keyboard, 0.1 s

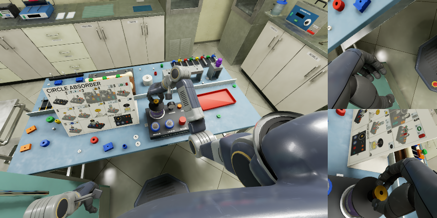R -43 570 431, 0 100 0, -97 0 24, 22, tips 15 28 124, 24 64 125, 6 66 125, -10 41 57, -22 41 52. L -279 645 -31, 15 88 -44, 28 -47 -84, 40, tips 15 -19 124, 21 -74 125, 4 -74 126, -12 -75 122, -27 -77 109. Base. Head -18 56. Camera 739, 0 83 55, 100 0 0

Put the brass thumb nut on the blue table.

R> d1 x15 ring -1 1 -1 little -1 2 -2
